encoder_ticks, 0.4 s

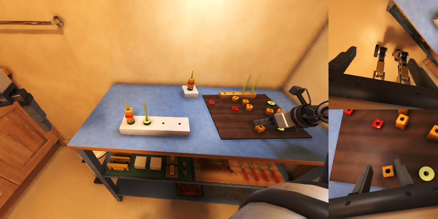R joints 67 128 -99 118 -87 22 -4, 262 -559 883, 61 -10 -79, -17 -99 0, 47. L joints 109 45 -88 108 -72 100 -115, 397 169 1054, 0 0 -100, 0 -100 0, 110. Torso joints 377. Camera 116 -38 1259, 68 -34 -65, -44 -90 0
2812,3501,924,3386,1063,2293,2000,47,3290,2559,1047,3281,1229,3189,744,110,377

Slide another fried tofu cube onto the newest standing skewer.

2822,3497,912,3368,1090,2294,1962,47,3290,2559,1047,3281,1229,3189,744,110,377
